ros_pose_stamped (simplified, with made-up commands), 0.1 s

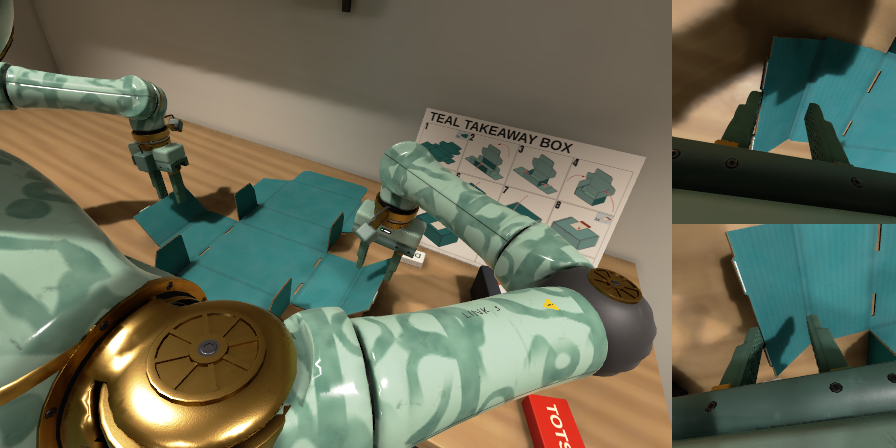R 478 -240 72, 0 11 -99, 1 99 11, 46. L 487 247 73, -1 -10 -100, -1 -99 10, 45. Base. Camera 2 -337 523, 75 28 -60, 40 -91 6
right_pose: {position: {x: 0.4776, y: -0.2403, z: 0.0720}, orientation: {x: -0.005, y: -0.998, z: -0.057, w: 0.003}}
right_gripper: {position: 0.0456}
left_pose: {position: {x: 0.4865, y: 0.2473, z: 0.0727}, orientation: {x: 0.999, y: -0.006, z: -0.003, w: 0.050}}
left_gripper: {position: 0.0454}
base: {forward: 0.0000, left: 0.0000, turn_left: 0.000}

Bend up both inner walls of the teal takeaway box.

right_pose: {position: {x: 0.4766, y: -0.2619, z: 0.0604}, orientation: {x: -0.005, y: -0.997, z: -0.083, w: 0.000}}
right_gripper: {position: 0.0447}
left_pose: {position: {x: 0.4877, y: 0.2700, z: 0.0601}, orientation: {x: 0.997, y: -0.006, z: -0.002, w: 0.076}}
left_gripper: {position: 0.0554}
